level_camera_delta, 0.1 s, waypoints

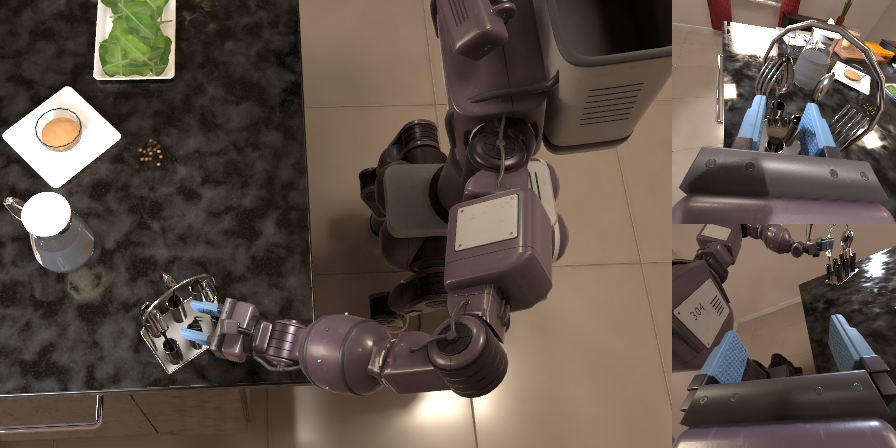R 12 1355 1145, 9 7 -99, -98 21 -7, 94. L -161 1464 449, -95 16 27, 26 -5 96, 40. Camera 2514, 5 91 40, 100 -6 0

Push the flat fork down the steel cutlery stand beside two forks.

R500500500 L524489488500500499500
